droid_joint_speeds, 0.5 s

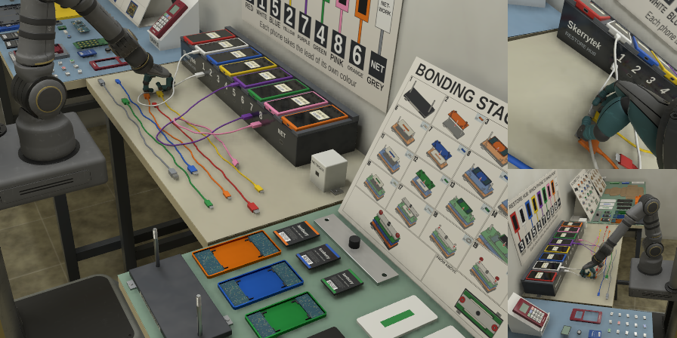R joints -14 4 11 136 -64 9 95, 412 163 0, -2 21 -98, 100 -8 -4, 15, tips 15 20 91, 14 59 91, 5 36 62. Torso joints 474. Base. Camera -146 -1436 802, 41 74 -54, 88 -47 2

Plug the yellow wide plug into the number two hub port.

[0.12, -0.07, -0.05, 0.09, 0.16, -0.12, -0.29, 0.84, 0.000, 0.002, 0.000, 0.001, -0.003, 0.001, 0.000, 0.000, 0.000, 0.000, 0.000, 0.000, 0.000]
